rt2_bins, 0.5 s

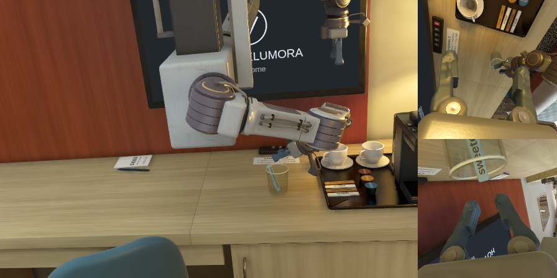R 183 141 141, -74 43 -52, -51 -86 2, 21. L 371 252 404, 0 0 -100, 0 -100 0, 72. Base. Camera 167 -1073 708, -15 91 -38, 99 12 -11

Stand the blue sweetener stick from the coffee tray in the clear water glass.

0 142 120 151 129 128 129 0 128 128 128 128 128 128 0 128 128 128
